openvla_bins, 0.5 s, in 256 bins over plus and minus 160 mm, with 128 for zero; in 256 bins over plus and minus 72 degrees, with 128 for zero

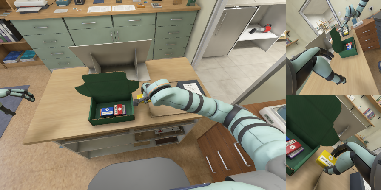R 9 9 575, -12 54 83, -15 -84 53, 40, tips 13 12 105, 18 64 105, 4 65 105. L -477 44 475, 35 59 73, -73 65 -19, 70, tips 13 2 104, 18 -81 105, 4 -81 105. Base. Head -8 50. Camera 1451, 1 -61 -79

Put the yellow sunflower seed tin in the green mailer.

26 143 121 128 128 128 79 128 128 128 128 128 128 128 128 128 128 128 128 128 128 128 222 128 128 128 128 128 128 128 128 128 128 128 128 128 128
